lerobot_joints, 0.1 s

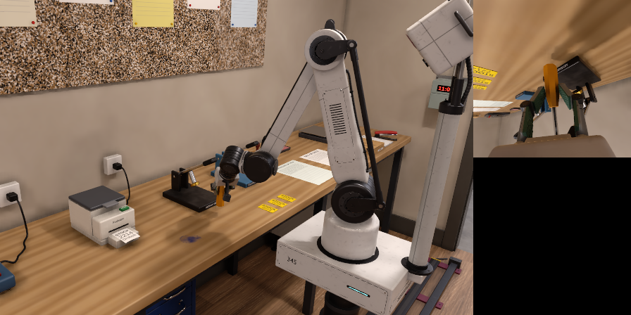R joints 71 18 156 -36 68 63, 61 -515 102, -40 -54 -74, 80 -60 0, 29. Torso joints 243. Base. Camera 1157 442 751, -73 -59 -33, -64 77 4
{"j1.pos": 71.2, "j2.pos": 17.5, "j3.pos": 155.9, "j4.pos": -36.4, "j5.pos": 67.5, "j6.pos": 62.9, "grip.pos": 23, "t1.pos": 242.8, "forward.pos": 0.0, "left.pos": 0.0, "turn_left.pos": 0.0}

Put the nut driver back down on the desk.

{"j1.pos": 72.8, "j2.pos": 21.8, "j3.pos": 161.6, "j4.pos": -36.6, "j5.pos": 67.8, "j6.pos": 63.1, "grip.pos": 0, "t1.pos": 242.8, "forward.pos": -0.2, "left.pos": 0.0, "turn_left.pos": 0.0}
